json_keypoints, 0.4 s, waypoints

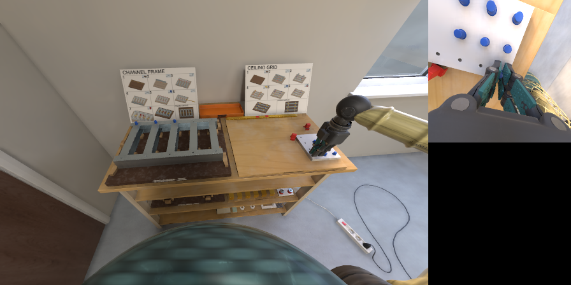R 556 -473 54, 0 0 -100, -100 -9 0, 7. Base. Head 0 46. Camera 131 -1 553, 70 0 -72, 0 -100 0
{"arm": {"points": [555.4, -473.4, 174.0, 568.8, -472.3, 54.0, 542.3, -474.7, 53.9]}, "base": [0.0, 0.0, 0.000], "head": [0.000, 0.800]}

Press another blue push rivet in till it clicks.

{"arm": {"points": [570.9, -429.0, 207.1, 581.4, -428.2, 87.2, 561.0, -430.1, 87.1]}, "base": [0.1, 0.0, 0.001]}
